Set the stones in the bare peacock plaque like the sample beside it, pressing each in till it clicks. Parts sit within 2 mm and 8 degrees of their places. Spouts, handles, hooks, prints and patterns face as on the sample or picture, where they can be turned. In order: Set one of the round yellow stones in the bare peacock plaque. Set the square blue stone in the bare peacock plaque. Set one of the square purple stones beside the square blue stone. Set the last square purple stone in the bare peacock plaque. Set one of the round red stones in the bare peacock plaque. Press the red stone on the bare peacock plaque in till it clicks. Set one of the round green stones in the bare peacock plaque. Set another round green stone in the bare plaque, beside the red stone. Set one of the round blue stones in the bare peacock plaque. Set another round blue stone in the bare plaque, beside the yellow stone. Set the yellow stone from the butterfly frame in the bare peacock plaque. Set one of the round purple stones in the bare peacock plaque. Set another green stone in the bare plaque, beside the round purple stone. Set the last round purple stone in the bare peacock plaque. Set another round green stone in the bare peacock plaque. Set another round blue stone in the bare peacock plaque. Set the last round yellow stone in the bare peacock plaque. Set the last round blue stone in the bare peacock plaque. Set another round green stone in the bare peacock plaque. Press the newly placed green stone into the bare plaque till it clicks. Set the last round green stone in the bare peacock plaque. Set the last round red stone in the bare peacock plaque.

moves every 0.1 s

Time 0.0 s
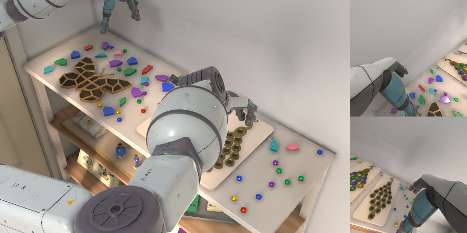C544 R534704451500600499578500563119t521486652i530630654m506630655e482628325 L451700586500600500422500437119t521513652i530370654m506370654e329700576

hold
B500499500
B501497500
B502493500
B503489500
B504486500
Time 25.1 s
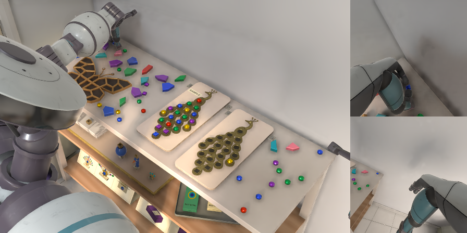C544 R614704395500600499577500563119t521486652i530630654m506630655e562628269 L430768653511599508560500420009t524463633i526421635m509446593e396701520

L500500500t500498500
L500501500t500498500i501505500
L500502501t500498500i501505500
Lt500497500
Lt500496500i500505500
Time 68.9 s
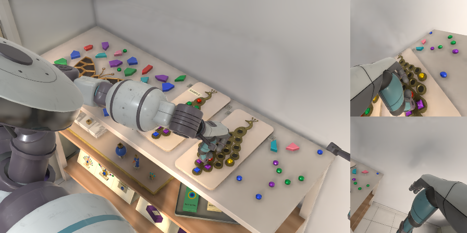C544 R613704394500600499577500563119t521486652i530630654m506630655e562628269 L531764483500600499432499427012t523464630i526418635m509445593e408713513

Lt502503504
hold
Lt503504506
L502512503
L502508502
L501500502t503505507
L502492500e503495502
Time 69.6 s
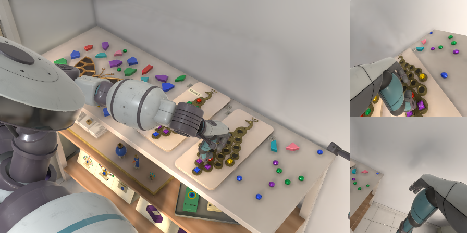C544 R613704394500600499577500563119t521486652i530630654m506630655e563628269 L531763484500600499432499427014t524466634i526418635m509445593e408712514

L508488496
L516486491501499499500t501501501
L528491486500498500500t499497497
L538496483500498500500t498497496e544505488
L543500480501498500500e548504485
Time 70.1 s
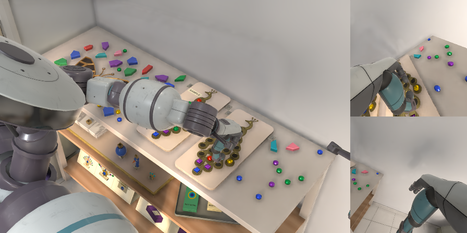C544 R613704394500600499577500563119t521486652i530630654m506630655e562628269 L543758478500600499434499425016t525467635i526418635m509445593e422713511

L545500479501498500500t499499498e548504482
L545500478e548504480
L544500478500498500500e546503478
L544500478500498499500e545501476
L545499479501498499500e543499475
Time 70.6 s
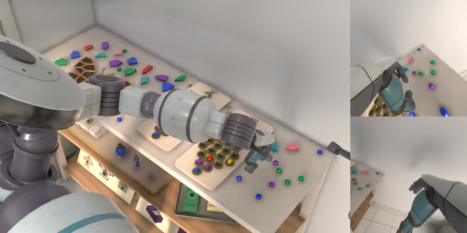C544 R614704395500600499577500563119t521486652i530630654m506630655e562628269 L567758466500600499437499423014t524466633i526418635m509445593e448714499

L543503479501498499500e541500474
L541504480e537499474
L532509485500499499500e528501478
L522512490
L510513495
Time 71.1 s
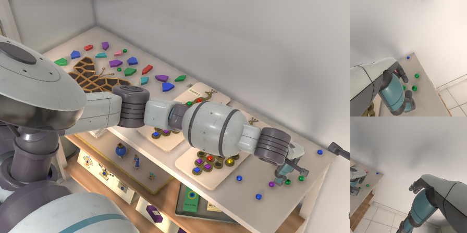C544 R614705394500600499577501563119t521486652i530630654m506630655e563628269 L586761457499600500439499421014t524466633i526418635m509445593e466714486

L503509499
L500506500
L500502500
hold
hold
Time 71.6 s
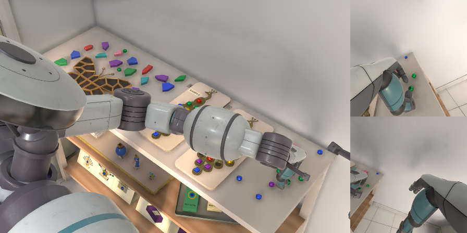C544 R614704395500600499577500563119t521486652i530630654m506630655e562628269 L587764456500600500439500421014t524466633i526418635m509445593e466715485

L501503501500498500500t500497500i500504500
L501505501500497500500t500496500i501505500
L502507501500497500500t500496500i501505500
L502508501500498500500t500497500i501505500
L501507500i500505500
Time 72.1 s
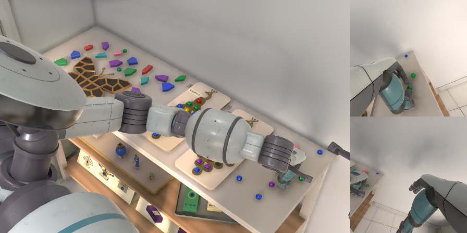C544 R614704395500600499577500563119t521486652i530630654m506630655e562628269 L588767457500600500442500419007t524462633i527424635m509445593e467717484

L500505500t500498500i500505500
L499503500t499498500i500505500
L499502500t500496500i501505500
L500501500t500496500i501505500
Lt500499499i500501499
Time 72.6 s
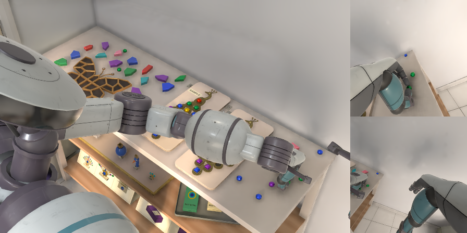C544 R614704395500600499577500563119t521486652i530630654m506630655e562628269 L588768457500600500442500419003t524460634i527429637m509445593e466717483

Lt501497497i501503497m500501497
Lt501494496i501505496m500501496
hold
Lt501493498i501506498m500500496
L500499500m500500496
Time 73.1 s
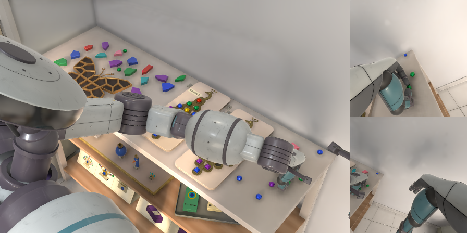C544 R614704395500600499577500563119t521486652i530630654m506630655e563628269 L588768457500600500442500419003t524461633i527429636m509446588e466717483

L500496500m500500496
L500490500m500500496
L499483501e503491504
L494480502m500500496e499490508
L486480504e493493512
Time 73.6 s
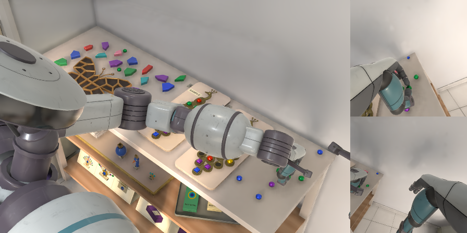C544 R614704395500600499577500563119t521486652i530630654m506630655e562628269 L586760457500600500442500419002t524460634i528429636m509446582e466714485

L476485508500499501500m500499497e483498516
L465491512e474501521
L458496514e465503524
L453499515m500499499e460505524
L451499516e457503523
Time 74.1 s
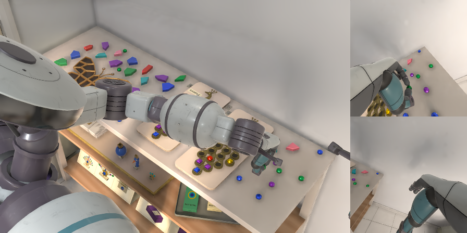C544 R614704395500600499577500563119t521486652i530630654m506630655e562628269 L565757464501600500443500418003t524460634i528429636m509444579e451715497

L450501516e456503522
L451501516500499500500e455501521
L451502516e455500519
L455503515e457499516
L460506513e461499512
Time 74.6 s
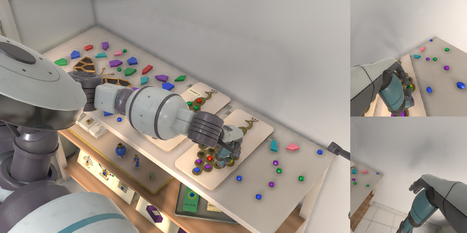C544 R614704395500600499577500563119t521486652i530630654m506630655e562628269 L540757473501600500443501418003t524460634i528429636m509444579e427716508

L469507510e470499508
L480505506e481499505
L490504503
hold
L500501501500499501500
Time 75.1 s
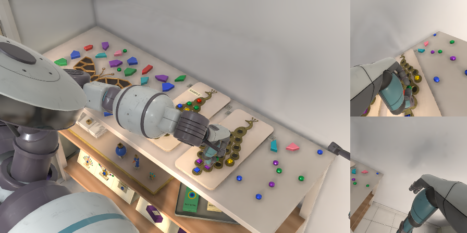C544 R614704395500600499577500563119t521486652i530630654m506630655e562628269 L532760475501600500443501418003t524460634i528429636m509444579e416715511

L500500500
hold
L501501499t501490495i501510494m500500501
L504502498t502484493i503515491
L505504497t502483492i503516490
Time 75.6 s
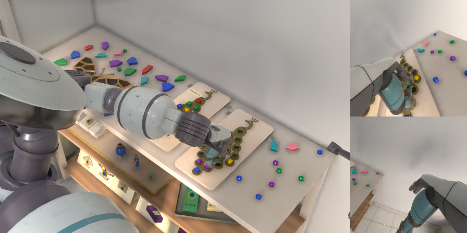C544 R614704395500600499577500563119t521486652i530630654m506630655e562628269 L533760475500600500444500417003t525460634i531429636m509444580e418716510

L505505496t502482492i502517490m500500499
L503506497i497517489
L501506499t503486494i497514492
L500506500t502489495i500511494m500500499
L500505500
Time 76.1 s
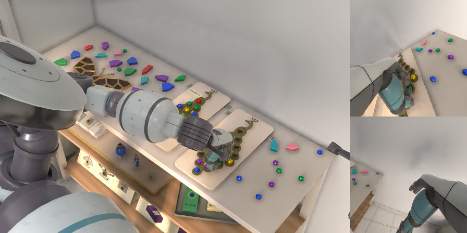C544 R614704395500600499577500563119t521486652i530630654m506630655e563628269 L534763474500600500444500417003t525460634i527429636m509444578e419718509

L500506500t502488494
L500509500t502487494i502512494
L500511500t502486494i502513493
L500514500t503485493i503515492
L500515499t502483492i503516491e498502499
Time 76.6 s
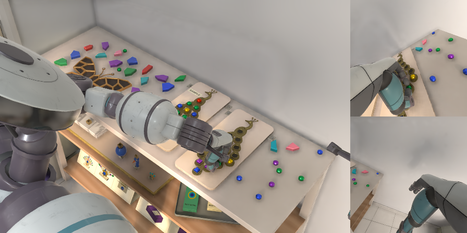C544 R613704394500600499577500563119t521486652i530630654m506630655e563628269 L534765474501600501444501417004t524461633i527429635m509444578e418719508

L500516499t502481492i504517491
L500516499t502481492
L499516499
hold
hold
L499512499t502486495i503513494
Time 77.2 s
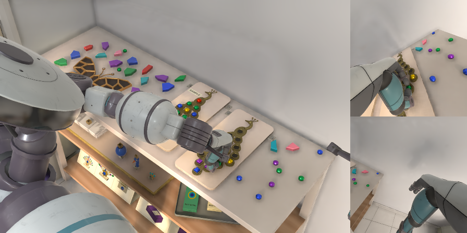C544 R613704394500600499577500563119t521486652i530630654m506630655e563628269 L534765474501600500444501417004t524461633i527429635m509444578e418718509

L499507499t501495498i501505498
L500498499500501501500t500501500i500501500
L503488498500502501500i499499500
L514481498500505500500t500502500
L526482497500509500500t500503500i499496500m500501503e518488502
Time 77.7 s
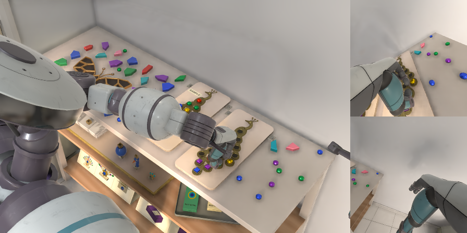C544 R614704395500600499577500563119t521486652i530630654m506630655e563628269 L538759473500600500440500420005t524462633i527428635m509444578e421717509

L539491496500514500500t500506501i499491500m500502508e525488500
L549497495500518500500t500507500i499490500m500501510e529490497
L554501495499519500500t500504500m500501509e531492494
L554500495499519499500t500501500m500500507e532491493
L553500495500520499500t501498500
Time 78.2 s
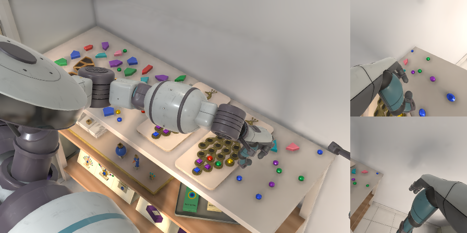C544 R614705395500600499577501563119t521486652i530630654m506630655e563628269 L565758470499600500417499445015t524468633i526418635m509446591e437711507

L551502495500519499500
L544507496499516498500t500499500
L532513497499512498500
L517514499500506499500m500500501
L506510499500502499500
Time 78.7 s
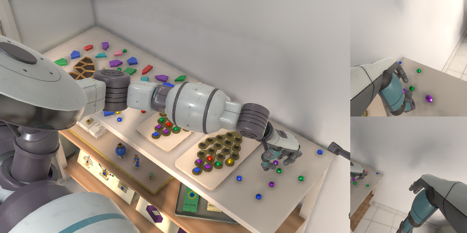C544 R614705395500600499577501563119t521486652i530630654m506630655e562628269 L582763469499600500407499464014t524466633i526418635m509446593e450709501

L501506500
hold
L500500500500500499500
hold
L500501500t500499500i500502500
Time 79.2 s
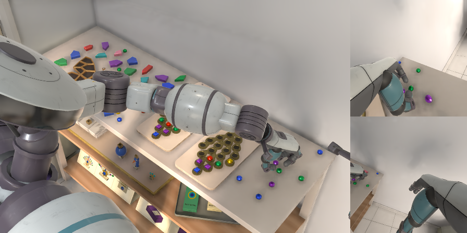C544 R614704395500600499577500563119t521486652i530630654m506630655e562628269 L583764468500600500407500464014t524466633i526418635m509446593e450710501

L501504500500502500500t500495500i500505500e500497501
L502506500500504500500
L503507501500504500500i501505500
L502509500500503500500i501505500
L501507500t500499500i501505500
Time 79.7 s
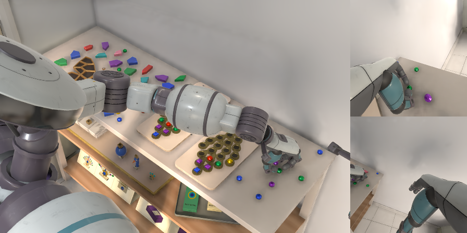C544 R614705395500600499577500563119t521486652i530630654m506630655e563628269 L584767469500600500405500470005t524461633i527425635m509446593e450710500

L500505500t500498500i500505500
L500503500t500497500i500505500
Lt500496500i500505500
Lt500499499i500501499
Lt501497498i501503498m500500498
Lm500500496
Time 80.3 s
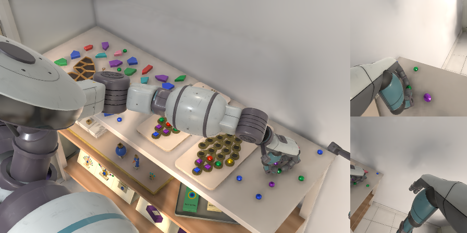C544 R614704395500600499577500563119t521486652i530630654m506630655e562628269 L584768469500600500405500470003t524460633i527428636m509446593e450711500

Lt501495498i501504498
Li500505498m500500496
L500498500t500494498m500500496
L500493500i501506498m500500496
L499485501
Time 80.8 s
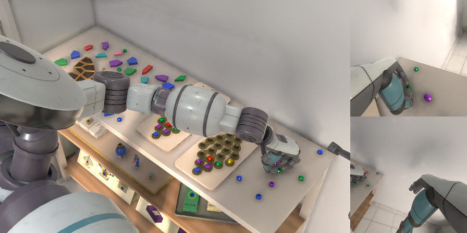C544 R614704395500600499577500563119t521486652i530630654m506630655e562628269 L584767469500600500405500470002t524460633i527428636m509446586e450710500

L496479502t501493498i501507497m500500496
L487478504
L476482507m500500496e480491515
L464489510499499500500e469494519
L455495514499498500500m500499497e459497520
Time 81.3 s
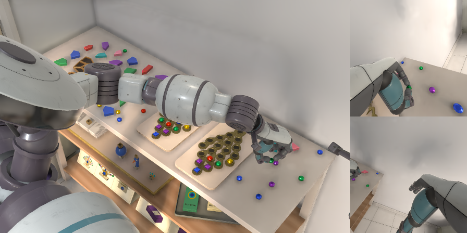C544 R614704395500600499577500563119t521486652i530630654m506630655e562628269 L574757472501600500405501469002t524460634i527429636m509446581e441706507

L449500516500498501500e453499519
L448499516e451497517
L447500515499499501500e449496516
L447501515499498501500e448494514
L447502516500498501500e449493511
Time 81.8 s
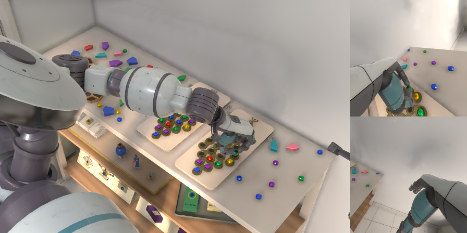C544 R614705395500600499577500563119t521486652i530630654m506630655e562628269 L546757480501600500406501466003t524460634i527429636m509445579e414705516

L448501516500498501500e448491509
L453505514e451491507
L460506512499499501500e458492504
L471507508499499501500e470495502
L483504505e482496501
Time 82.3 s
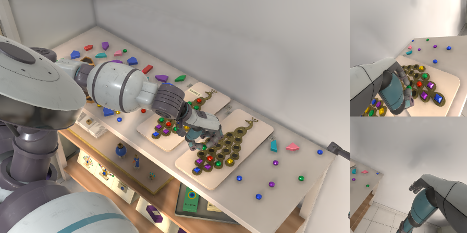C544 R613704395500600499577500563119t521486652i530630654m506630655e562628269 L523759487500600500407500463003t524460634i527429636m509445579e390701520

L493503502
hold
hold
hold
L501501498t501492496i502508495
